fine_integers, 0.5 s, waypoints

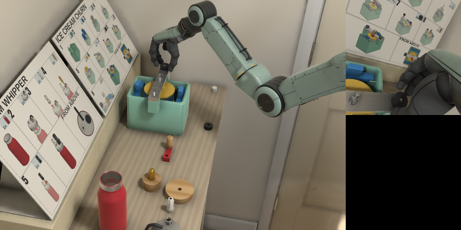R 751 -255 191, 2 -2 -100, 96 -29 3, 34, tips 20 29 149, 31 83 150, 8 83 150, -13 48 79. Camera 185 1074 1068, 29 -74 -60, -92 -40 4
75072,-25545,19142,24994,18514,104,3442,1959,2941,14890,3084,8315,15020,777,8271,14974,-1325,4843,7931

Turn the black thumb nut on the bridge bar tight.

75076,-25549,19176,16600,26407,303,2519,1958,3541,14890,3084,7715,15020,777,7771,14974,-1327,4843,7942
